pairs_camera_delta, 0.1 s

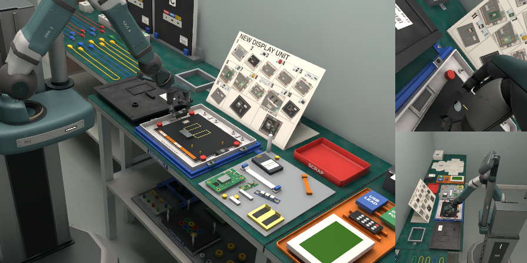R -60 -70 1685, 6 90 42, 78 -31 54, 25, tips 15 19 124, 15 73 125, 7 45 62. Base. Camera 900, 4 -85 -53

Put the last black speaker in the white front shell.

position x=+0 y=+0 z=+0 rotation rx=+0.1 ry=-0.1 rz=+0.0 grip=-15 thumb thumb_x=+0 thumb_y=+11 thumb_z=-2 index index_x=+1 index_y=-11 index_z=-2 middle middle_x=+0 middle_y=+0 middle_z=+0 | base forward=-22 left=+0 turn_left=+0.0
